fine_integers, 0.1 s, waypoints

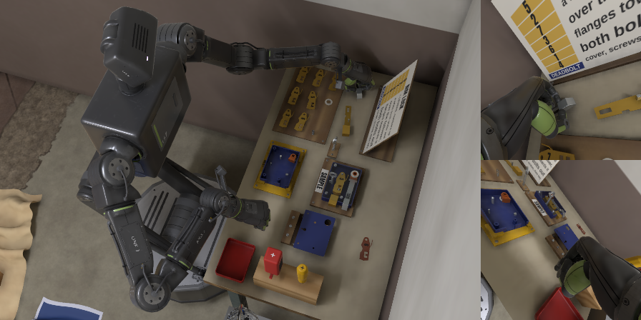R 375 -105 91, 0 -1 -100, 91 41 -1, 0, tips 21 44 80, 18 47 124, 6 44 74, -10 40 66, -22 39 60. L 542 484 5, 0 0 -100, -92 -38 0, 6, tips 18 -32 106, 18 -62 107, 7 -43 74, -10 -40 66, -21 -39 60. Base. Camera 669 -725 1755, -22 42 -88, 94 33 -7
37468,-10511,9085,-17092,-26359,117,0,2117,4425,8045,1782,4656,12414,604,4385,7439,-994,4009,6646,-2211,3860,5959,54162,48436,500,-26099,17474,17,563,1751,-3191,10635,1792,-6161,10749,653,-4347,7405,-985,-4028,6617,-2115,-3901,5964,0,0,0

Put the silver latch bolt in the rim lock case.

37455,-10496,9152,-17092,-26360,119,0,2109,4448,8050,1764,4756,12496,621,4315,7524,-1005,4025,6660,-2178,3876,5963,54188,48363,493,-26016,17443,51,0,1954,-4623,9775,2079,-4700,9804,652,-4343,7097,-985,-4023,6311,-2024,-3898,5702,21,-7,-3
